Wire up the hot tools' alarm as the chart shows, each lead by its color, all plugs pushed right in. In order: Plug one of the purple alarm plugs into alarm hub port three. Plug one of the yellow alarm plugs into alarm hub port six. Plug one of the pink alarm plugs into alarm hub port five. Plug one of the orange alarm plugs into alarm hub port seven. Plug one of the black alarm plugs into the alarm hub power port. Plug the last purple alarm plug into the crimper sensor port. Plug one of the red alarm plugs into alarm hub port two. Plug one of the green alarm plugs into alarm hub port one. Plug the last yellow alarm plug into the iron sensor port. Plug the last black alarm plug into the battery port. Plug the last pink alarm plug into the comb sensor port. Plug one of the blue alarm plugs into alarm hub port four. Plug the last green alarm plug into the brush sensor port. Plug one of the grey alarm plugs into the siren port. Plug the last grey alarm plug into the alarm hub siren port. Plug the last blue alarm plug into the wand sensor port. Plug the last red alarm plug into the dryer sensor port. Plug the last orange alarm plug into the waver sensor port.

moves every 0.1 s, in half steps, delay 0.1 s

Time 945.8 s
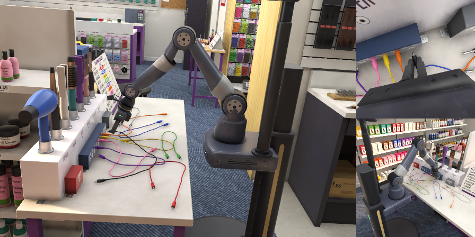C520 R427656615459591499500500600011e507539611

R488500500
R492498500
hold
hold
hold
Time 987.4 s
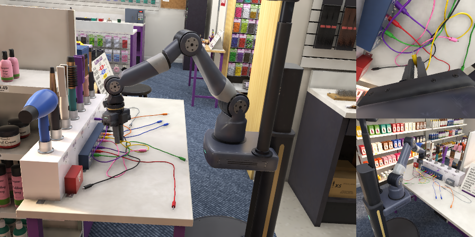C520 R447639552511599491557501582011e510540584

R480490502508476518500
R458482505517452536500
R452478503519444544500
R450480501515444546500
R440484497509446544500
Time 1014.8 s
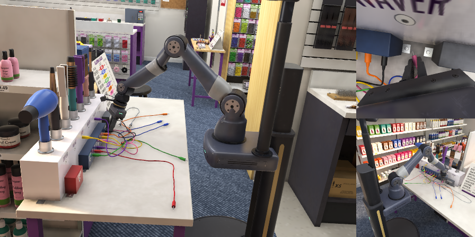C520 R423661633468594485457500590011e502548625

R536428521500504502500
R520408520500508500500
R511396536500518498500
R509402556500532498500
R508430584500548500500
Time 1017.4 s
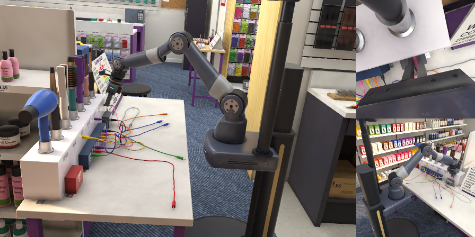C520 R413636657466594500500500600011e505546630

hold
R502500498
R504500500
hold
hold
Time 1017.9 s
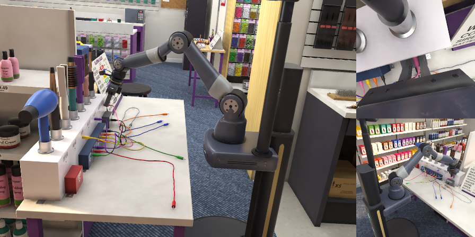C520 R413636657465593500500500600022e506545630

hold
R532478499
R564462501500504500500
R588470504500526500500
R596496506500550500500
R590512508500568500500
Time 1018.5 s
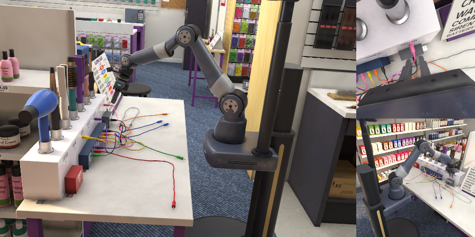C520 R427631658465593504514500599022e518534627

R582518510500576498500
R576522511500578498500
R574522511500578498500
R574522511500580500500
R574524511500580500500
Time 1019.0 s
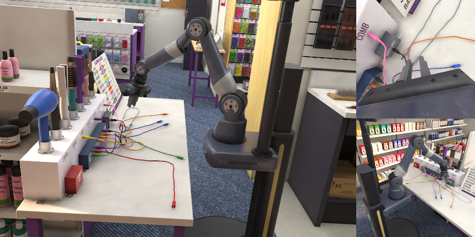C520 R449637660477594526575501566022e525528622

R576524509500578500500
R578522506500578500500
R578522504500580500500
R576522505500580500500
R576522505500578500500
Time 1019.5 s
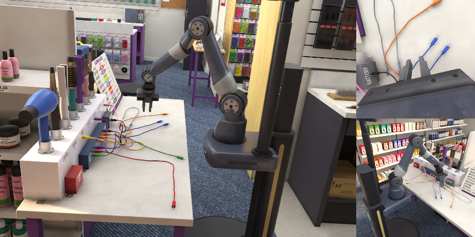C520 R469643662499594534600502497022e525528622

R578522502500580500500
R578522502500580500500
R572520501498574500500
R544512501500546500500
R514504500
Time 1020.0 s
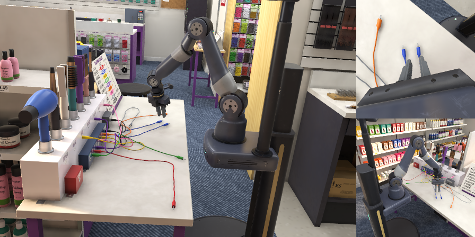C520 R489649663521594525574501433022e525529626

R502500498500502500500
hold
R502504502
R508526510500500500500
R512548516500502500500
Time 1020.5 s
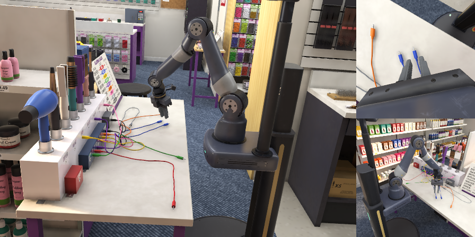C520 R490651663522594525572502431022e524530627

R510552514
R506544508500502500500
R504528502
R500516500
hold
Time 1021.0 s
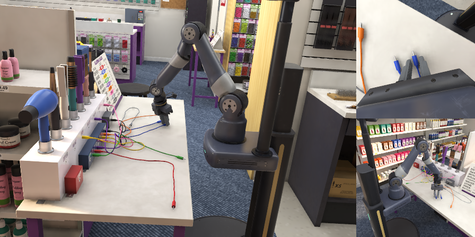C520 R492662666523594525571501430022e518535632

hold
R500502500500500500478
hold
hold
hold
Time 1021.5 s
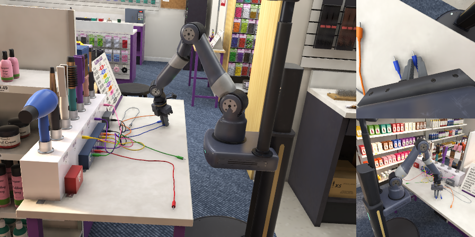C520 R491662666523594525571501430011e518535632

hold
hold
R498460494500494500500
R492420482500484500500
R479420456500460500500
R467448431500434500500
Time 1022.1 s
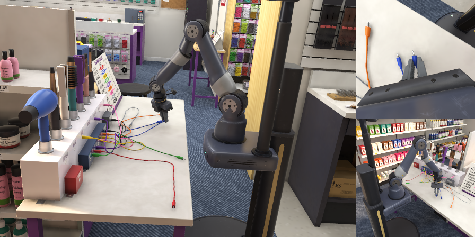C520 R490651663520594527578502437011e526528624

R456468417500420500500
R454482413498418500500
R454486411498414500500
R454486409498414500500
R454486409498416500500
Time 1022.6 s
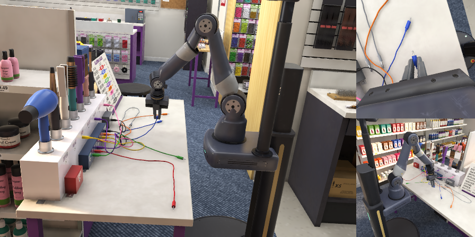C520 R477644637493594534599501516011e533523611

R454488407498416500500
R452488405498414500500
R454486405498416502500
R456486407498418502500
R456486405498416500500
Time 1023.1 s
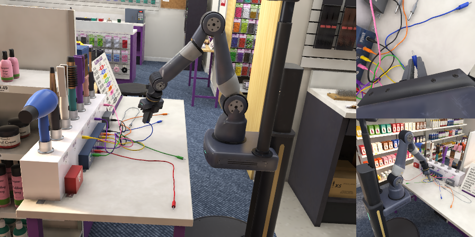C520 R465640613473594521563501577011e536521604

R452488403498418500500
R450490401498424500500
R446496411498446500500
R442502421498466502500
R443508433498484500500
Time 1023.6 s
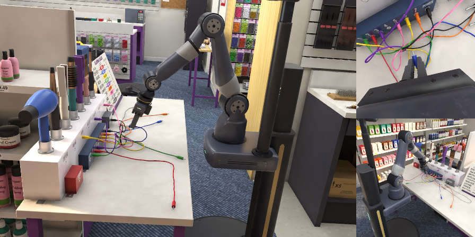C520 R450638586465594500502501600011e530524598

R449508445
R469506467
hold
hold
hold
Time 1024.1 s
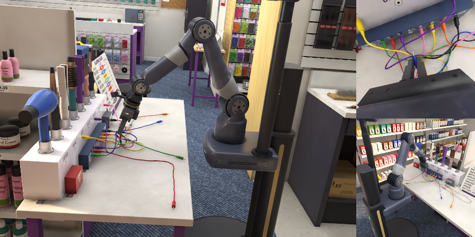C520 R443640578465594499500501600011e524528594

R500498502
hold
hold
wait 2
R484508502
R470518503500498502500
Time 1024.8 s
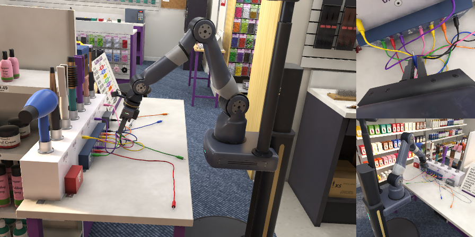C520 R442640578465594499500501600011e523528594

R476530502
R492536502
R494538502
R488536502
R480532500
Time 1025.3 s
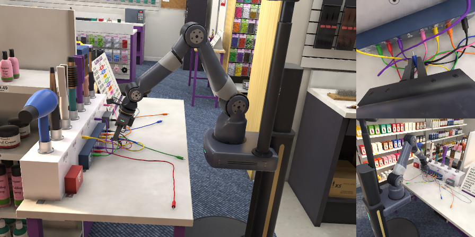C520 R436651578465594499499501600011e515534593

R474526501
R472518503
R474512503
R486506500
R496500500
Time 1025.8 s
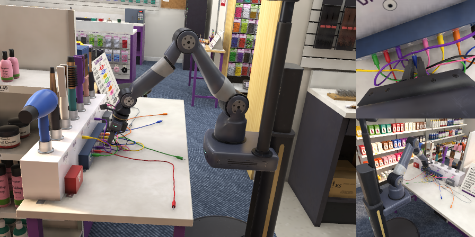C520 R430655578465594499500501600011e508539592

R500498500
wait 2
R492498500
R484498500500502500500
R482500502
R484500502
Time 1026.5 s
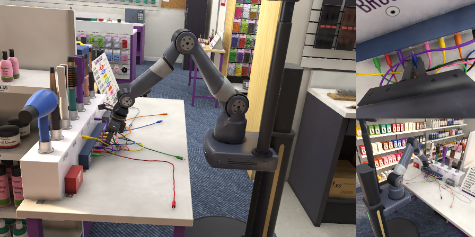C520 R428655578465594499500501600011e507541592

R492498500
hold
hold
R490498500
R482498500
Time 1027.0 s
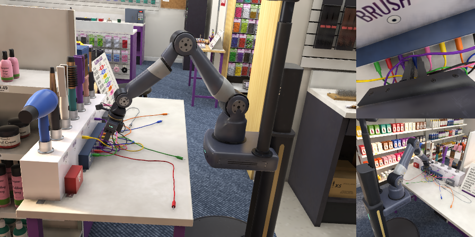C520 R425655578466594499500501600011e506542592

R478498500
R478498500
R478498500
hold
hold
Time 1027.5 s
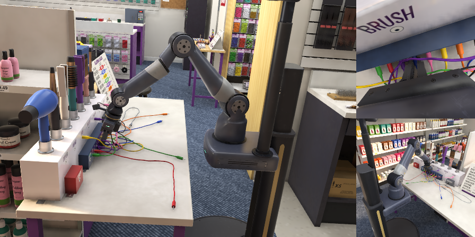C520 R424655578467594499500501600011e504543592

R486498500
R484498500
hold
hold
R490498500
R496498500500500506511
R498498500
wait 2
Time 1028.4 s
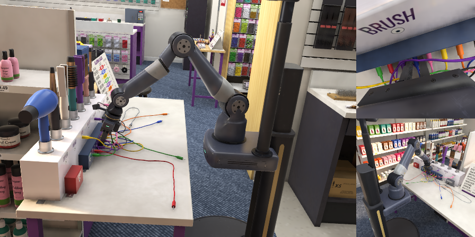C520 R423655578465594499500501600022e505543592

hold
hold
R512464502
R526430501
R538408501
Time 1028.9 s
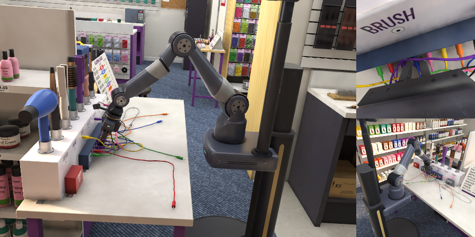C520 R424650578464593499500501600022e510538593

R544404501500496500500
R558412497500478498500
R574432493500454498500
R580464490500434498500
R578494490500424498500
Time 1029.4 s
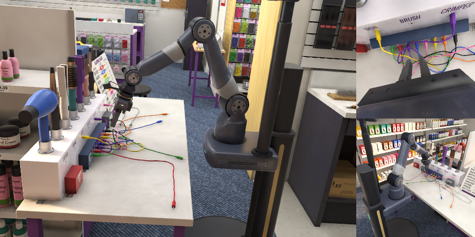C520 R440628576466593491477501597022e529524597

R578508490500418498500
R578506490500416500500
R578504488500416500500
R578504490500418500500
R578512492500418498500
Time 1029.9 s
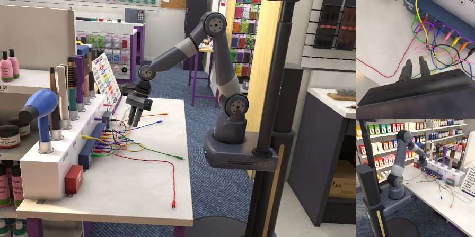C520 R461629573481594471416500554022e537521601

R580522492500418498500
R578536494500418500500
R578546494500418500500
R580548496500416500500
R580544498500416500500
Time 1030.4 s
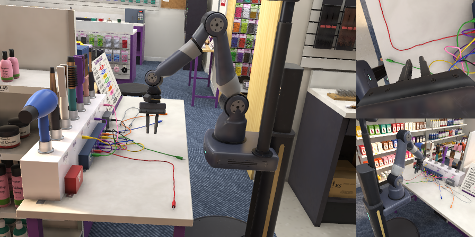C520 R482639571506594467402499479022e535522600

R578538498498418498500
R578534498500418500500
R576528501500418500500
R570522503500424500500
R544512503498454500500
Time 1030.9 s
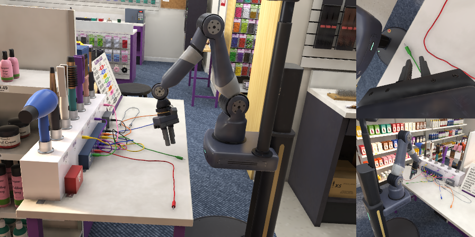C520 R503648571528594481445499417022e533523595

R516504502498482500500
hold
hold
hold
hold
hold
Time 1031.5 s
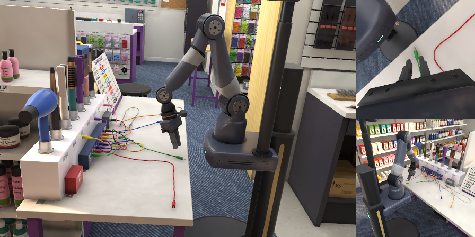C520 R507650571530594484457499410022e533523594

hold
R500500502
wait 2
R510524496502508500500
R520550490502512500500
R518554492500510500500
R508544496
R504528500500502500500
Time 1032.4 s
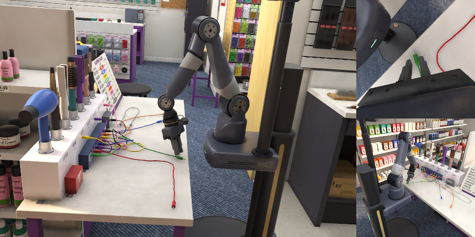C520 R510659569529594483451500413022e525528590

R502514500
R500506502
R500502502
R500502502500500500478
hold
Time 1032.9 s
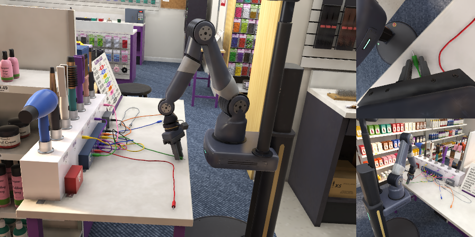C520 R510662569529594483451500413022e523529590

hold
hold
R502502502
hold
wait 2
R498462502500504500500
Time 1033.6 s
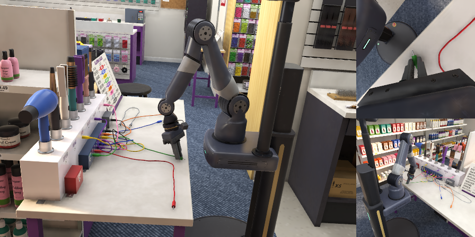C520 R509662569529594483451499413011e523529590

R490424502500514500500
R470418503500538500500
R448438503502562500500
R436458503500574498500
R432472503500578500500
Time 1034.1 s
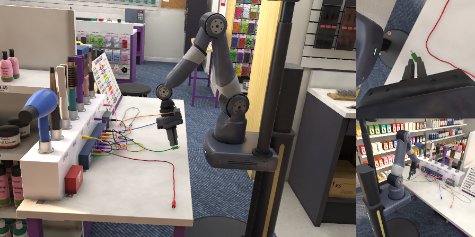C520 R500645569520594473420500440001e536522598

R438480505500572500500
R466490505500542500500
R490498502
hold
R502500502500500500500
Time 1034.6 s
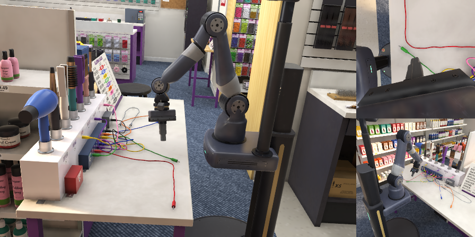C520 R491643570510594468405500470000e536521599

R502498502
R508502498500488500510
R520512490500464500509
R528518485500446500515
R532518485498440502500
R532520487498440502511
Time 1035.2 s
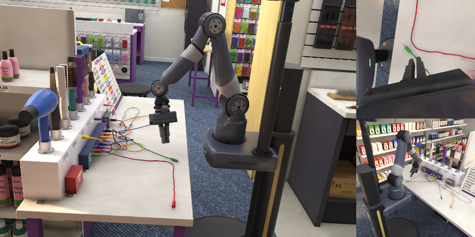C520 R495646567519594472417500444015e533523596

R534520485498440500500
R526516487500452500500
R512506496500476500500
hold
hold
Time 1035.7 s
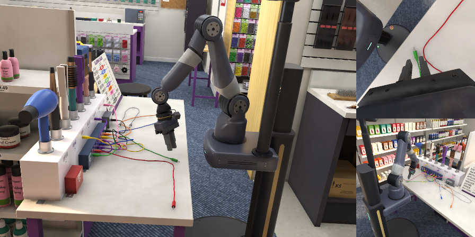C520 R501649564528594481445499416021e530525592

hold
R510526496500504500500
R518550492500506500500
R516554492
R506544496
